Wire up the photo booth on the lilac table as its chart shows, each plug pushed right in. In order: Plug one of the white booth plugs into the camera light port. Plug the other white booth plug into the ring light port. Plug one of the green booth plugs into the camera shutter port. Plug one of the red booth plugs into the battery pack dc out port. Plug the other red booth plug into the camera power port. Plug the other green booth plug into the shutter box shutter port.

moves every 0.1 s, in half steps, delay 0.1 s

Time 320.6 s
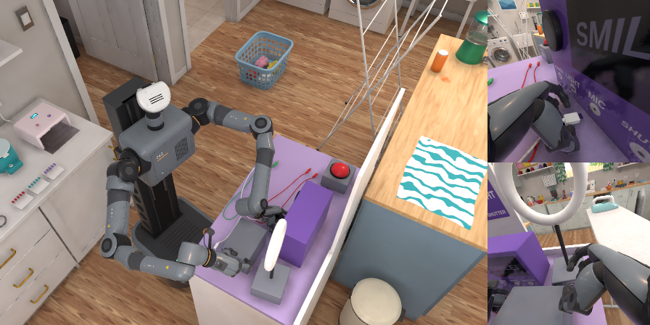C551 R505851418543570557574509433016t517524608i526569609m506544575r487540567e389852430 L547894476535588467431500427020t517479608i526429609m506456575r487460567e527821553

hold
Lt500496500i500504500
Lt500495500i499505500
Li499505500
Li500506500
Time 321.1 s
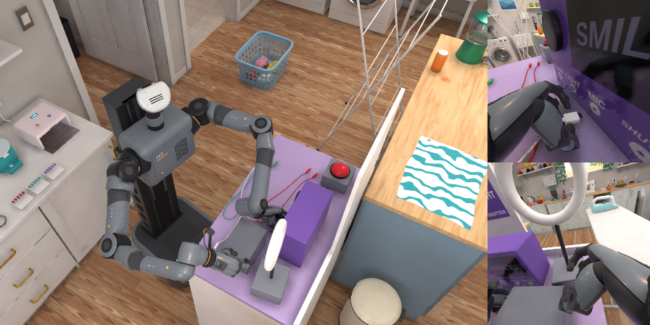C551 R505851418543570557574509433016t517524608i526569609m506544575r487540567e389852430 L547894476535588467431500428015t517476608i526432609m506456575r487460567e527821553

Lt500499500i500505500
Lt500503500i500506500
Li500506500
Li500506500
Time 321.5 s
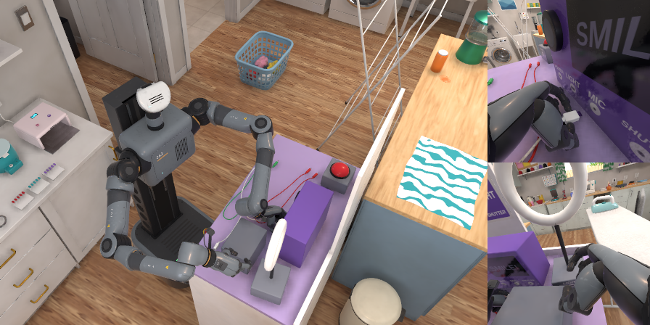C551 R505851418543570557574509433016t517524608i526569609m506544575r487540567e389852430 L547894476535588467431500427012t518476608i525439609m506456575r487460567e527821553

Li500506499
Li499506499
Li500506499
L499502501t500494499i500505497m500500499r500500499
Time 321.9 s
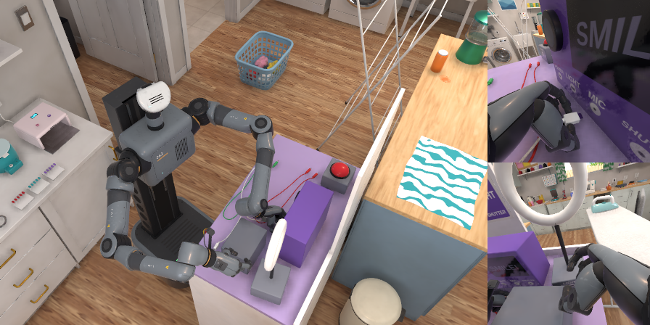C551 R505851418543570557574509433016t517524608i526569609m506544575r487540567e389852430 L547894476535588467431500427010t518478608i525445609m506456575r487460567e527821553

Lt501484495i499512491m500500497r500500497
L500502500t503474490i499520484
Lt503475488i498522482m500500497r500500497
L501504501t503475488i498523482m500500497r500500497
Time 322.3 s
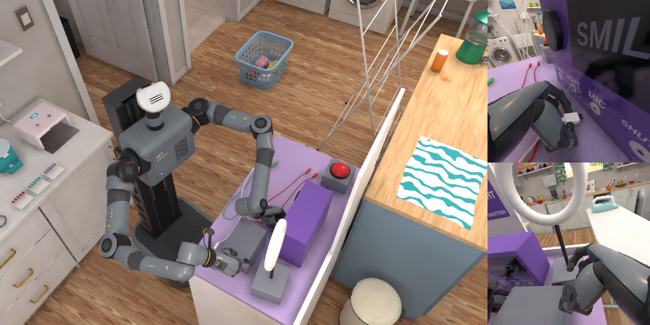C551 R505851418543570557574509433016t517524608i526569609m506544575r487540567e389852430 L547894476535588467431500428007t517474608i525445609m506455573r487460564e527821553

Li498524481m500500497r500500497
Lt504476487m500500497r500500497
Lm500500497r500500497
hold
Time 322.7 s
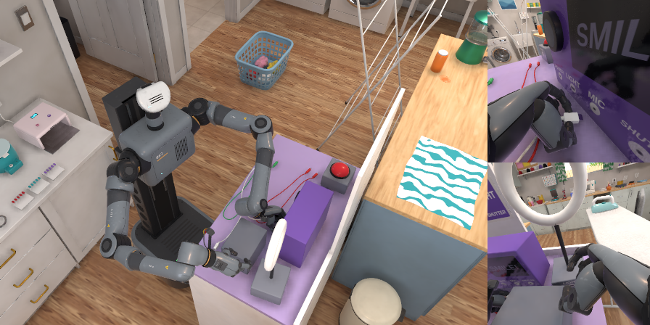C551 R505851418543570557574509433016t517524608i526569609m506544575r487540567e389852430 L547893476535588467431500427005t516471608i525444611m506455569r487460560e527821553

Li498525479m500500497r500499498
Lt510478488r500499498
Lt513479488
Lt514479488
Lt513479487
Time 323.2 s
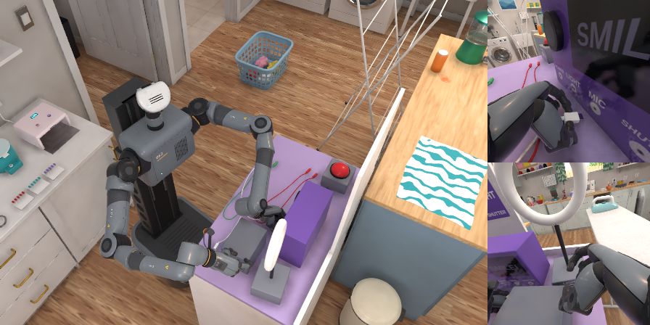C551 R505851418543570557574509433016t517524608i526569609m506544575r487540567e389852430 L547894476535588467431500427005t517471608i525444611m506455566r487459558e527821553

Lt508478487
Lt499479488i498525479
hold
hold
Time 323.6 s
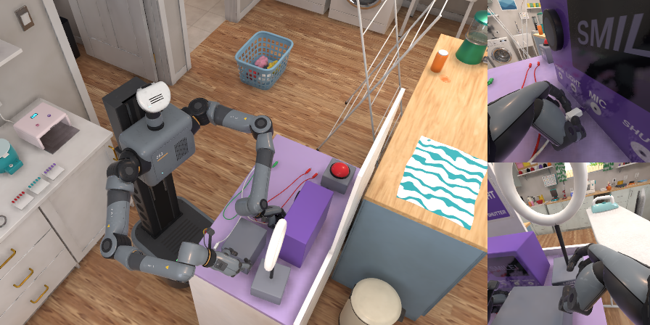C551 R505851418543570557574509433016t517524608i526569609m506544575r487540567e389852430 L547894476535588467431500427005t532471607i525444611m506455566r487459557e527821553

hold
hold
L500500500t499486494i499518488
Lt500497499i499505498
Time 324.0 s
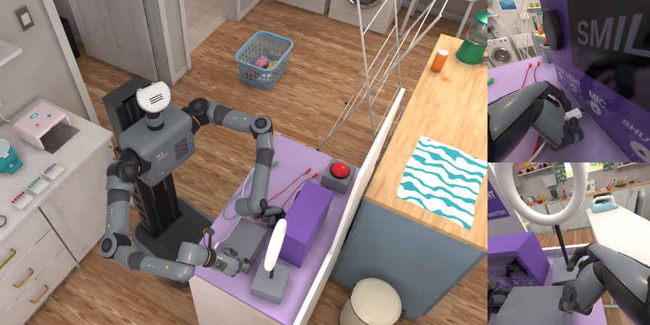C551 R505851418543570557574509433016t517524608i526569609m506544575r487540567e389852430 L547894476535588467431500427005t528471608i525444611m506455566r487459557e527821553

Lt501501500i500499500
Lt501502500
Lt501502499i500499499
Lt500502499i500498499
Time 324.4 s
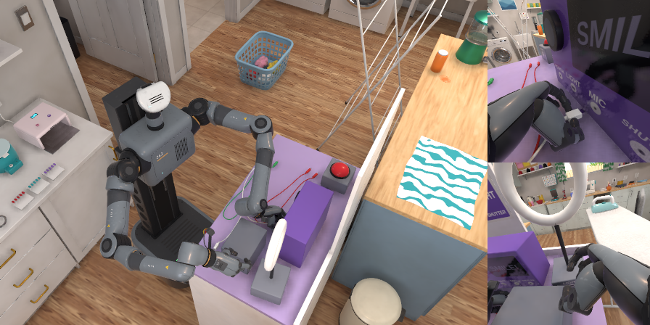C551 R505851418543570557574509433016t517524608i526569609m506544575r487540567e389852430 L547894476535588467431500428008t528473608i525442612m506455566r487459557e527821553

Lt498506501i501492499m500501502r500501502
Lt494512500i502483498m500501505r500501505
Lt491510500i501486498m500500506r500500506
Lt492503499i500493498m500500506r500501506
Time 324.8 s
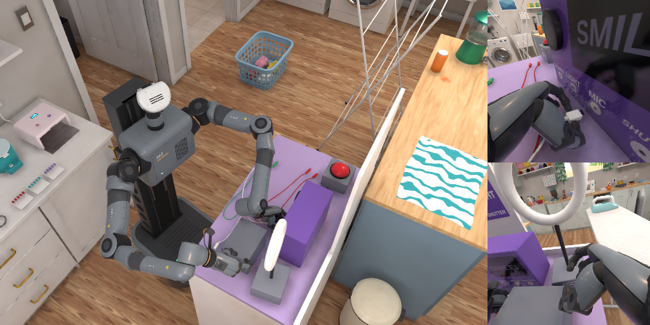C551 R505851418543570557574509433016t517524608i526569609m506544575r487540567e389852430 L547894476535588467431500427018t526479608i526434610m506456568r487460559e527821553

Lt495497500i500500499m500501504r500500505
Lt497495500i500502500m500501503
L501498501t498496500
L501494501t498496500
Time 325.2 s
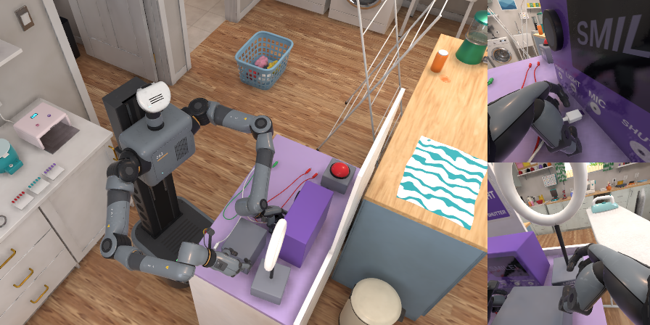C551 R505851418543570557574509433016t517524608i526569609m506544575r487540567e389852430 L547894476535588467431500427023t519482608i526428609m506456574r487460566e527821553

L501490499497496503500
L503482497495486510500t500499500
L504480499494478517500
L503484497491476520500
